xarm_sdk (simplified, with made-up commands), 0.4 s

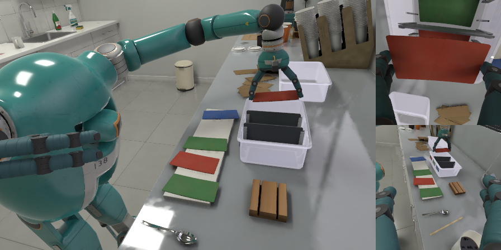R 309 -274 293, 41 87 -29, 91 -34 25, 126, tips 0 -75 146, 12 74 147, -12 74 147. L 603 301 129, 13 0 -99, -99 -4 -13, 126, tips 0 73 145, 12 -76 146, -12 -75 146. Base. Camera 575 -499 482, -28 81 -51, 96 29 -8
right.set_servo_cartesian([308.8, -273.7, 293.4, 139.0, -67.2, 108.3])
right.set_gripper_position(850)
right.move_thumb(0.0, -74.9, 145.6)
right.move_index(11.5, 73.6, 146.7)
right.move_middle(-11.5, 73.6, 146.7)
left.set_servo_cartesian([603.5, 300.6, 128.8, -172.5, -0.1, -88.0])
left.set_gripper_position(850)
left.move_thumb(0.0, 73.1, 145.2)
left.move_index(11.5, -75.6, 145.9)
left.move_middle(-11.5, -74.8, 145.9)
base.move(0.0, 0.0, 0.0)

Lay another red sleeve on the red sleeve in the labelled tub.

right.set_servo_cartesian([308.5, -273.4, 293.3, 138.9, -67.2, 108.3])
left.set_servo_cartesian([603.9, 301.7, 118.1, -172.2, -0.2, -87.2])
left.set_gripper_position(784)
left.move_thumb(0.0, 65.9, 148.2)
left.move_index(11.5, -69.7, 148.2)
left.move_middle(-11.5, -69.4, 148.1)
base.move(-0.1, 0.0, 0.0)
